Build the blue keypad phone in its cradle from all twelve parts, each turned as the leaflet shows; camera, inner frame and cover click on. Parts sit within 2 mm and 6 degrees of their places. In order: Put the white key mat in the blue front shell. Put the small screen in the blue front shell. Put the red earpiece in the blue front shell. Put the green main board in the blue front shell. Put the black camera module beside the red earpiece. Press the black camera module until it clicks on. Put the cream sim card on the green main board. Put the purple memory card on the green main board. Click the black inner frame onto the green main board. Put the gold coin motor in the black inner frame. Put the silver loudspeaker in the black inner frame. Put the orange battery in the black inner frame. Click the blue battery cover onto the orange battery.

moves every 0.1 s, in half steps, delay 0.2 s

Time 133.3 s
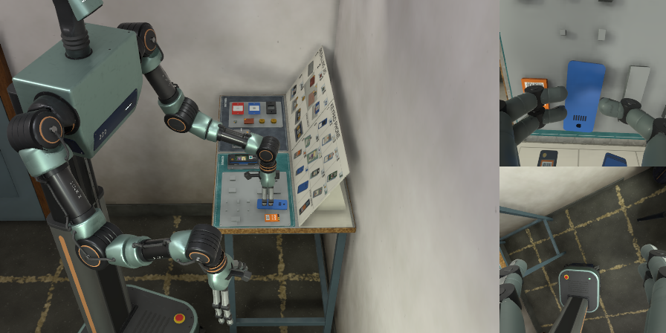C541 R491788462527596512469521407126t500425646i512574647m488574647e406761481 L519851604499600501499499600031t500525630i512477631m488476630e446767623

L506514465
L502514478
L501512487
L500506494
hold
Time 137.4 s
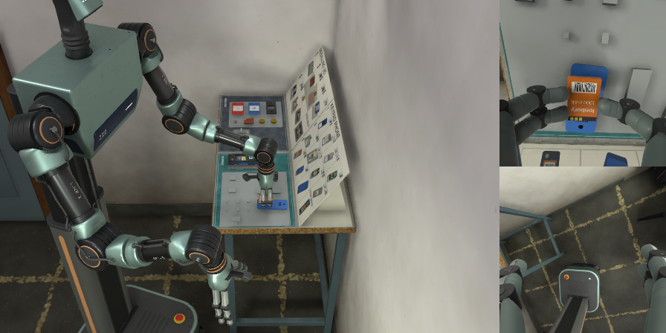C541 R491788462527596513469521407126t500425646i512574647m488574647e406761481 L513849620501600503499497600028t500523629i512479631m488479630e440768634

L457494620
L456496621498500501500
L456498621
L456502617
L462504604
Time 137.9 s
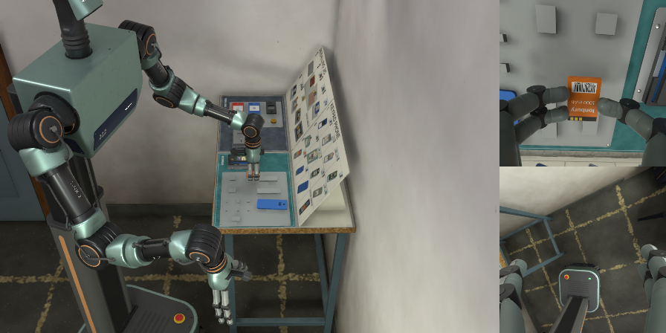C541 R491787462527596512469521407126t500425646i512574647m488574647e406761481 L503848649500600502499498600028t500523629i512479631m488479630e430759662

L468506588
L475508568
L479508551
L484508535
L489506526
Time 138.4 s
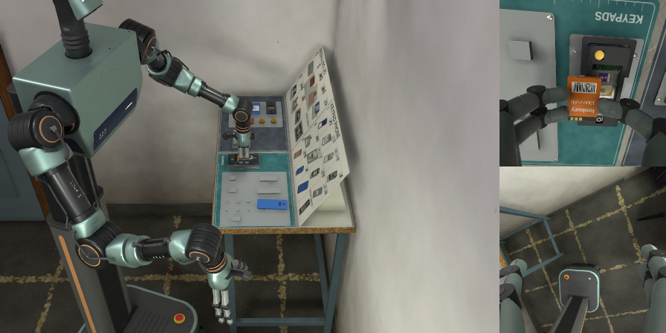C541 R491787462527596512469521407126t500425646i512574647m488574647e406761481 L495850671500600502499498600028t500523629i512479631m488479630e427750674

L491508516
L494508511
L495506504
hold
hold
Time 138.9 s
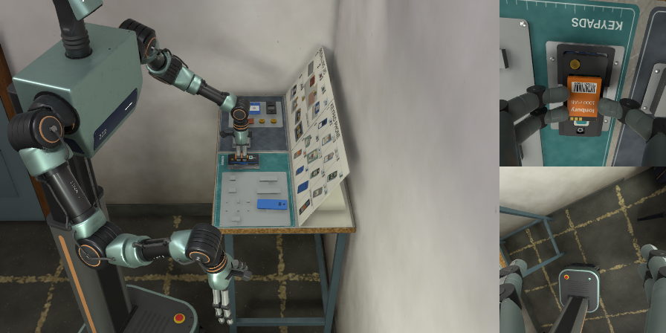C541 R491787462527596512469521407126t500425646i512574647m488574647e406761481 L494853675500600502499498600028t500523629i512479631m488479630e427750675

hold
hold
hold
L499496496
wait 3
L497500499
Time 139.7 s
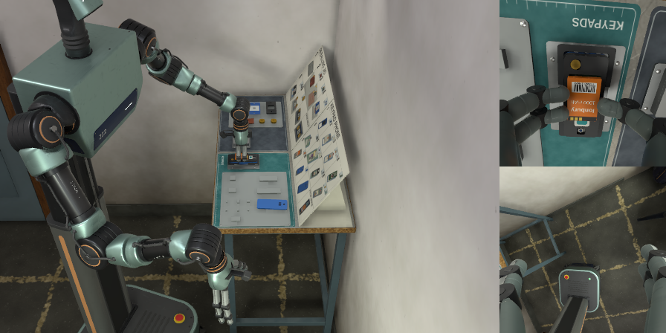C541 R491787462527596512469521407126t500425646i512574647m488574647e406761481 L494853674500600502499498600028t500523629i512479631m488479630e427750675

L497502499497500499500
L497502499
L498502501
L497502499
L497502499
L497502499
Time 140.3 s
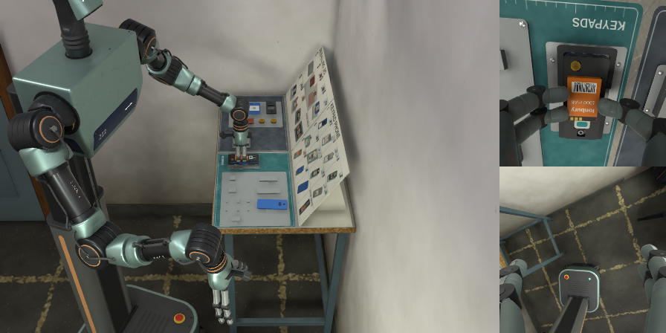C541 R491787462527596512469521407126t500425646i512574647m488574647e406761481 L494854675501600501499499600028t500523629i512479630m488479630e427750674

hold
hold
hold
Lt500499500i500501500
Lt500501500i500500501
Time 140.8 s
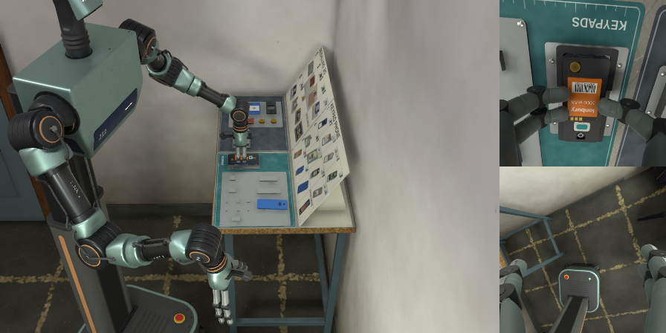C541 R491787462527596512469521407126t500425646i512574647m488574647e406761481 L494854674500600501499499600028t500524629i512479630m488479630e428751673

Lt500502500i500498500m500498500
Lt500503500i500497500m500497500
Lt500502500
Li500498500
hold
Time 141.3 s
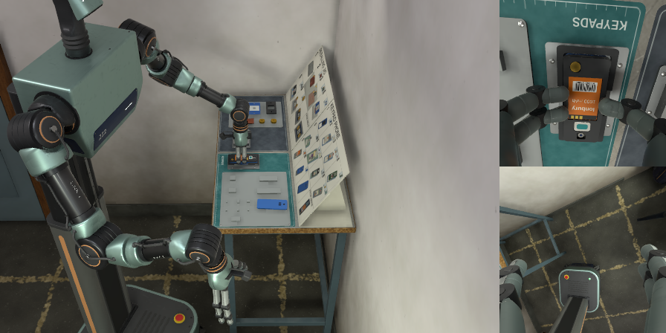C541 R491787462527596512469521407126t500425646i512574647m488574647e406761481 L494854674501600501499499600032t500526629i512477631m488477630e428751673

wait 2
L501488497t500506500i500493500m500493500
L503478490
L507474476i500494500
L515478455500502500500
L528484429500504500500
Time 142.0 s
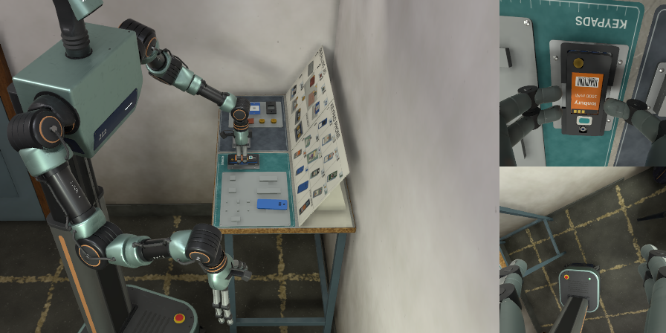C541 R491787462527596512469521407126t500425646i512574647m488574647e406761481 L495851671501600501499499600045t500532629i512469631m488469630e427750675

L540486406
L548490393500504500500
L551492385
L550498383500504500500
L550502383500504500500
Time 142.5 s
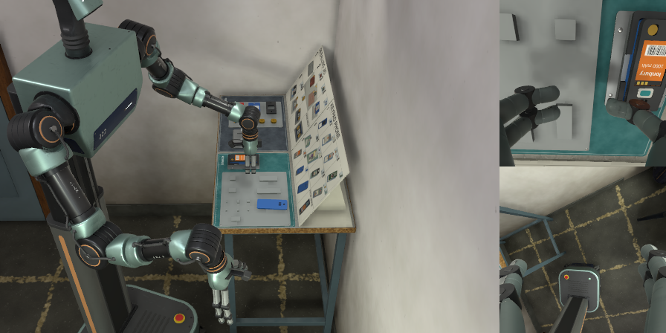C541 R491787462527596512469521407126t500425646i512574647m488574647e406761481 L506849648501600501502499600046t500532629i512469631m488469630e433760660

L548506388500504500500
L543508397500504500500
L536510412500504500500
L527512433
L518514454
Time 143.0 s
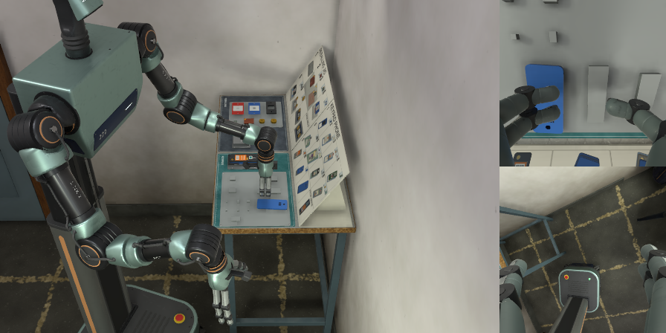C541 R491788462527596512469521407126t500425646i512574647m488574647e406761481 L518851620500600501506499600046t500532629i512469631m488469630e444766635

L515516466497502499500
L509516479
L504514488
hold
L499500498
